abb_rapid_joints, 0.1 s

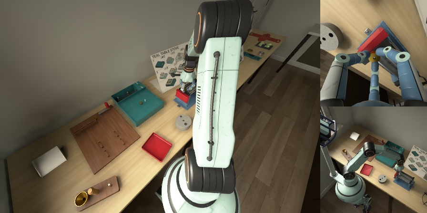R joints 47 29 99 4 49 26, 344 -373 150, -1 -1 -100, 25 -97 0, 20, tips 0 -17 145, 18 4 145, -14 12 145. Torso joints 312. Base. Camera 24 157 700, 46 -43 -77, -69 -73 0
MoveAbsJ [46.8,28.5,99.0,3.7,49.4,26.3], vmax, fine, tool0;
g_MoveTo 20.1;
Set_thumb [0.0,-16.8,144.5];
Set_index [18.5,3.6,144.6];
Set_middle [-13.9,12.2,144.9];
Set_torso [312.5];
Set_base [0.0,0.0,0.0];

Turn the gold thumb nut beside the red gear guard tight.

MoveAbsJ [46.9,28.3,99.2,3.9,49.2,51.5], vmax, fine, tool0;
g_MoveTo 4.1;
Set_thumb [0.0,1.3,134.6];
Set_index [-10.7,-1.4,128.1];
Set_middle [7.1,-8.8,128.4];
Set_base [0.1,0.0,0.0];
